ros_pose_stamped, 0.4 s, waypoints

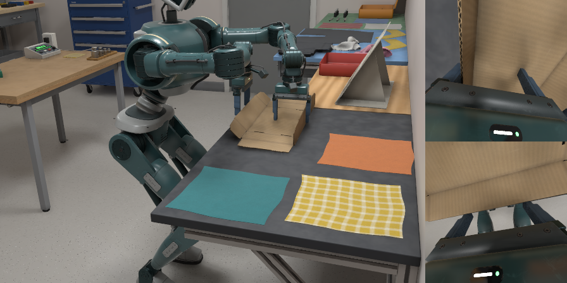R 292 -4 827, -1 0 -100, 3 -100 0, 110. L 471 2 800, 0 -1 -100, -100 -3 0, 101. Base. Camera 809 -1572 1358, -35 86 -37, 93 36 -4
right_pose: {position: {x: 0.2916, y: -0.0038, z: 0.8273}, orientation: {x: 1.000, y: 0.016, z: -0.006, w: 0.001}}
right_gripper: {position: 0.1100}
left_pose: {position: {x: 0.4708, y: 0.0023, z: 0.8004}, orientation: {x: 0.716, y: -0.698, z: 0.004, w: 0.001}}
left_gripper: {position: 0.1015}
base: {forward: 0.0000, left: 0.0000, turn_left: 0.000}

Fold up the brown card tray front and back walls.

right_pose: {position: {x: 0.3023, y: -0.0035, z: 0.8270}, orientation: {x: 1.000, y: 0.016, z: -0.001, w: 0.000}}
left_pose: {position: {x: 0.4649, y: 0.0020, z: 0.7918}, orientation: {x: 0.712, y: -0.702, z: -0.010, w: 0.012}}
left_gripper: {position: 0.0997}
base: {forward: -0.0005, left: 0.0002, turn_left: 0.000}
